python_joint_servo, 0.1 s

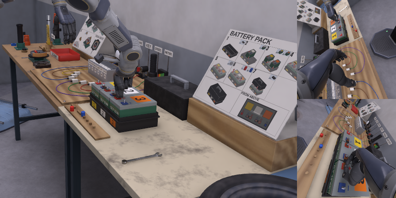R joints 51 83 -128 75 -38 36 95, 480 -223 104, 0 0 -100, 29 96 0, 0, tips 17 35 106, 19 56 108, 7 45 63, -10 42 56, -22 41 51. L joints 68 68 -80 99 85 -88 -47, 420 269 251, -7 25 -97, -25 93 26, 85, tips 15 3 124, 21 -97 125, 4 -97 125, -12 -98 122, -27 -94 107. Torso joints 685. Base. Camera -91 -1344 534, 50 80 -32, 86 -51 6
right.servo_j([0.895, 1.442, -2.228, 1.302, -0.658, 0.627, 1.655])
right.gripper.move(0.000)
right.move_thumb(0.017, 0.035, 0.106)
right.move_index(0.019, 0.056, 0.108)
right.move_middle(0.007, 0.045, 0.063)
right.move_ring(-0.010, 0.042, 0.056)
right.move_little(-0.022, 0.041, 0.051)
left.servo_j([1.189, 1.181, -1.391, 1.727, 1.487, -1.534, -0.824])
left.gripper.move(0.085)
left.move_thumb(0.015, 0.003, 0.124)
left.move_index(0.021, -0.097, 0.125)
left.move_middle(0.004, -0.097, 0.125)
left.move_ring(-0.012, -0.098, 0.122)
left.move_little(-0.027, -0.094, 0.107)
torso.move(0.685)
base.move(0.000, 0.000, 0.000)

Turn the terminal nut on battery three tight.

right.servo_j([0.898, 1.532, -2.377, 1.481, -0.611, 0.236, 1.980])
right.move_thumb(0.018, 0.041, 0.103)
right.move_index(0.020, 0.049, 0.105)
right.move_ring(-0.010, 0.044, 0.055)
right.move_little(-0.021, 0.041, 0.051)
left.servo_j([1.188, 1.181, -1.391, 1.725, 1.488, -1.534, -0.825])
left.move_little(-0.028, -0.097, 0.106)
